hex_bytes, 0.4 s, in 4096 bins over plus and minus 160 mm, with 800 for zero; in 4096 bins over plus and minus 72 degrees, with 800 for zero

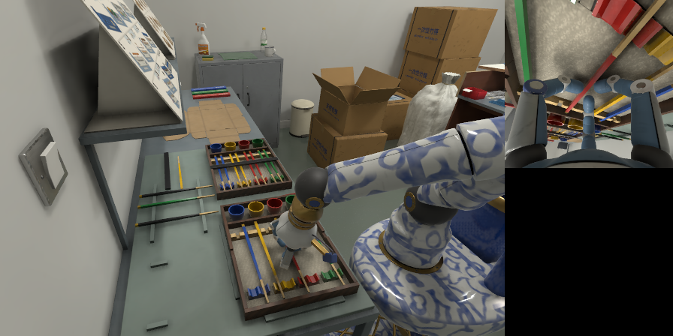R 84 538 463, -11 96 26, -98 -5 -21, 18, tips 0 -17 132, 15 9 133, -15 8 132. Base. Camera 569, 0 54 84, 100 0 0

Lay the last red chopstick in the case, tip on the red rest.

69C77F74E7F28278F4DE1800800800800800800800800800800800800
